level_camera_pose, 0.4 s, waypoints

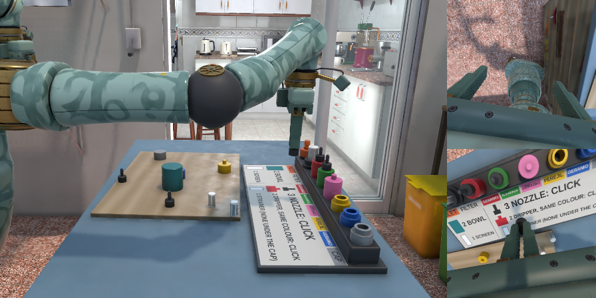R 157 227 797, -2 100 1, -8 1 -100, 8. L -566 153 1059, 0 100 0, 95 0 -32, 110. Base. Camera 384, 0 30 96, 100 -1 0
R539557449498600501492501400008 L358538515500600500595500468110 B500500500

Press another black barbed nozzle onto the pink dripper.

R557558441499600501493501400000
